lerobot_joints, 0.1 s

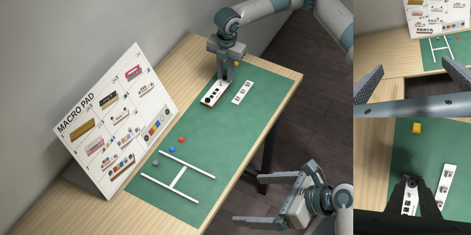R joints 85 81 -82 108 -90 93 152, 490 -533 35, 0 0 -100, -82 57 0, 26. L joints 89 51 -45 139 -102 88 48, 534 153 320, 69 -43 -58, -57 -82 -7, 128. Torso joints 569. Base. Camera 721 806 1423, -2 -64 -76, -100 8 -4
{"right_j1.pos": 84.9, "right_j2.pos": 80.6, "right_j3.pos": -82.0, "right_j4.pos": 107.8, "right_j5.pos": -90.1, "right_j6.pos": 92.8, "right_j7.pos": 152.0, "right_grip.pos": 20, "left_j1.pos": 88.7, "left_j2.pos": 50.6, "left_j3.pos": -45.3, "left_j4.pos": 138.9, "left_j5.pos": -102.4, "left_j6.pos": 87.7, "left_j7.pos": 48.2, "left_grip.pos": 100, "t1.pos": 568.8, "forward.pos": 0.0, "left.pos": 0.0, "turn_left.pos": 0.0}

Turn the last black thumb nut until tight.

{"right_j1.pos": 84.2, "right_j2.pos": 80.5, "right_j3.pos": -80.9, "right_j4.pos": 107.7, "right_j5.pos": -89.9, "right_j6.pos": 93.2, "right_j7.pos": 121.6, "right_grip.pos": 20, "left_j1.pos": 88.7, "left_j2.pos": 50.6, "left_j3.pos": -45.4, "left_j4.pos": 138.9, "left_j5.pos": -102.4, "left_j6.pos": 87.7, "left_j7.pos": 48.2, "left_grip.pos": 100, "t1.pos": 568.8, "forward.pos": -0.1, "left.pos": 0.0, "turn_left.pos": 0.0}
